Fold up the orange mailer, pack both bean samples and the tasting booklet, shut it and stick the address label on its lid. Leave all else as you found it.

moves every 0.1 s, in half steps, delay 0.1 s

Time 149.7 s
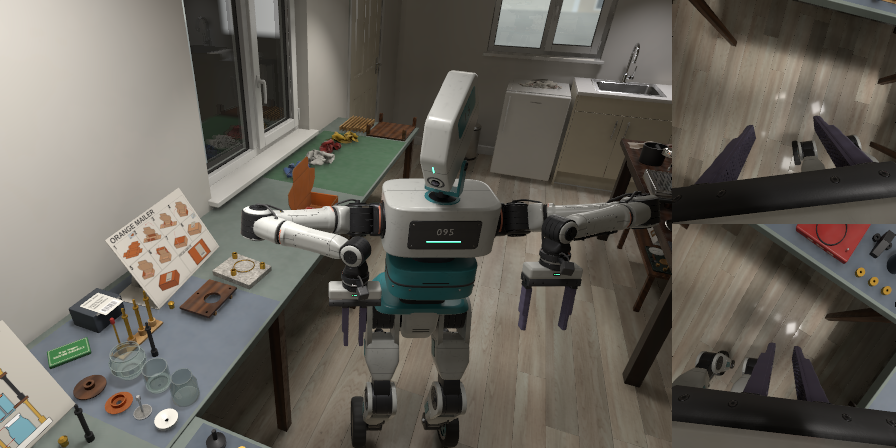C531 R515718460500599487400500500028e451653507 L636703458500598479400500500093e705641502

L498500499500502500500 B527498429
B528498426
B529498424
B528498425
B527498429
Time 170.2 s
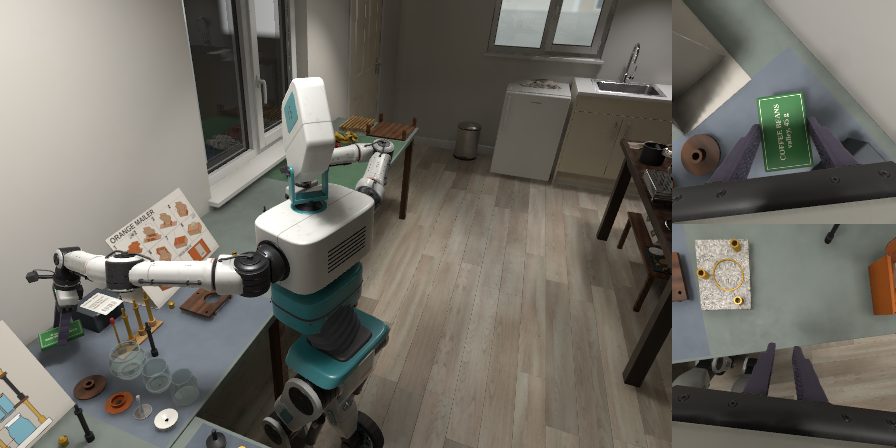C531 R469718615490599508561500579028e546653637 L295745494472594480441499581074e375666467

L502394501
L513396504e509446492
L529404508498502499500
L549428512499516498500
L564454516501530496500
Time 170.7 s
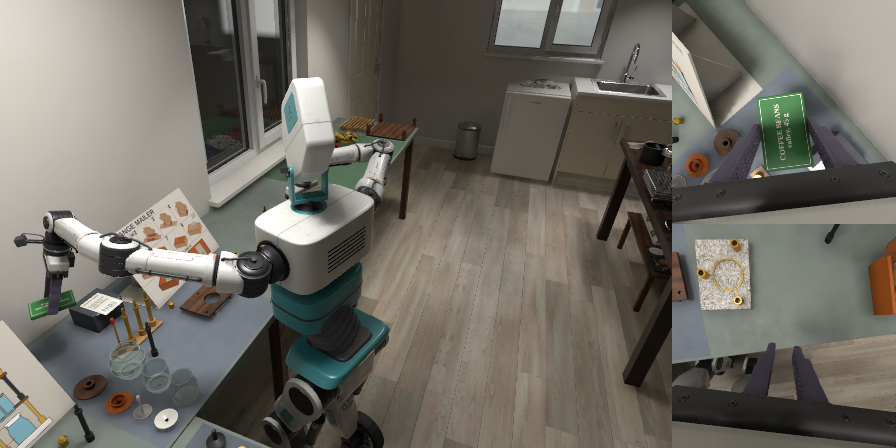C531 R469718615490599508561500579028e546653637 L298716495472594480442500581074e377652463

L577476520501536496500
L588488526499538496500
L596492528499538496500
L600492529499538496500
L600494529501536496500
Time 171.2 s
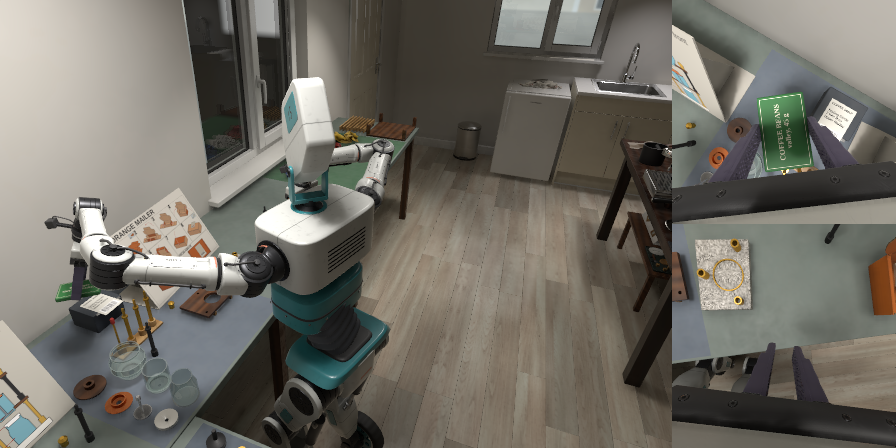C531 R469718615490599508561500579028e546653637 L320709501468594489471501596074e382648445

L598494528499536496500e514496467
L598494528500538494500
L600494529500538494500
L600494529499538496500
L600494529499538496500
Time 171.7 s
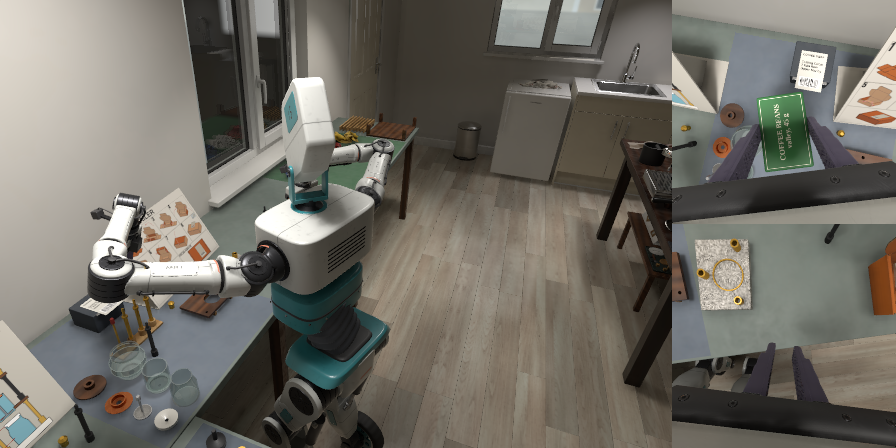C531 R469718615490599508561500579028e546653637 L347706509469595501506501600074e385648435

L600492527501538496500
L600492527502538494500e505490497
L602492530500538494500e502482507
L602494530499538496500e500480515
L602494530499538496500e498478520
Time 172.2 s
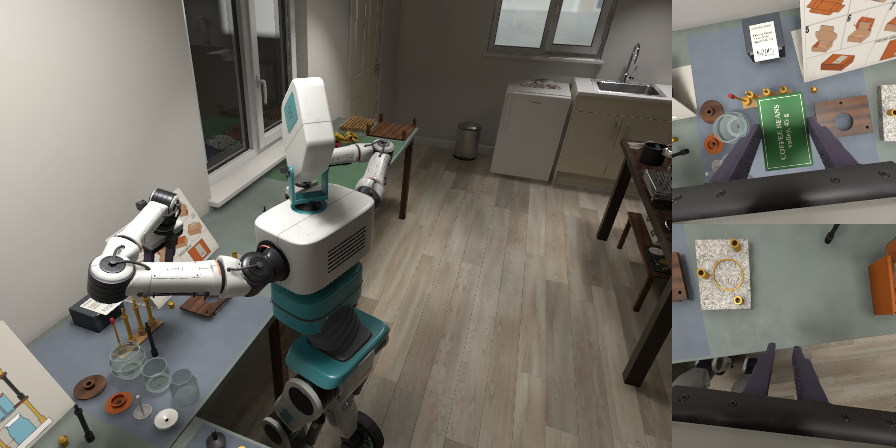C531 R469718615490599508561500579028e546653637 L374704517473596511541501591074e387645434

L595494525499534496500
L560496517501522496500
hold
hold
hold
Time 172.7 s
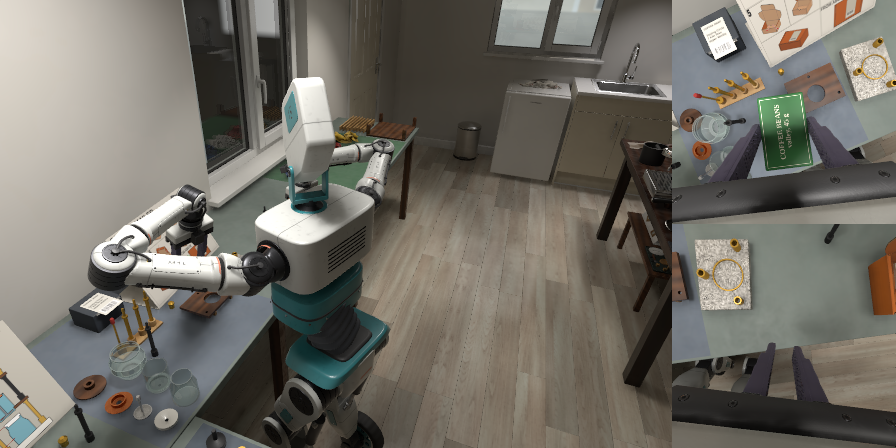C531 R469718615490599508561500579028e546653637 L393703522478596517562500579074e386641438

L502500501
hold
B500500501
B498500504
B496500509
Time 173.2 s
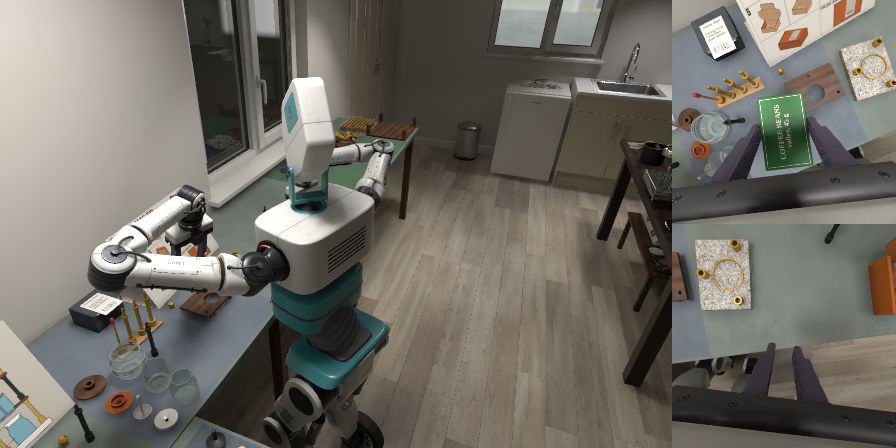C531 R469718615489599508561500579028e546653637 L393703522478596517561500579074e387641438

B494500515
B492500520
B491500524
B489500529
R498500499 B487499534
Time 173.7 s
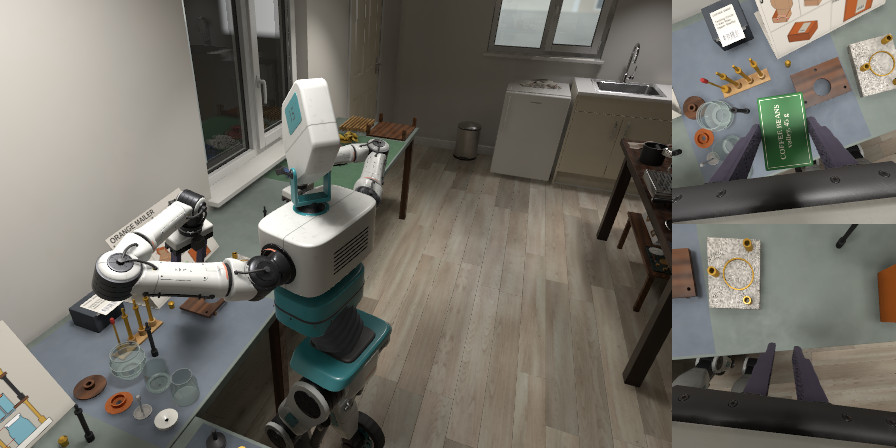C531 R465718610489599507555500583028e539653638 L395703511477596515555500583074e397641426

L501500498 B485499538
B483499542
B481500547
B480499551
B479499555
